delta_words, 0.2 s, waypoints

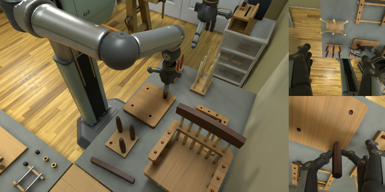R 105 731 607, 0 100 0, 15 0 99, 17, tips 0 -18 143, 23 78 145, 0 17 145, -23 78 145. L 249 507 729, 0 100 0, -54 0 -84, 126, tips 0 76 145, 23 -74 147, 0 -74 147, -23 -74 147. Base. Camera 823, 0 79 61, 100 0 0

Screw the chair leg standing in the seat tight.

R down 4 cw 24 close 15t500530484i500500500m500456471r500500500 L right 1 B500500500
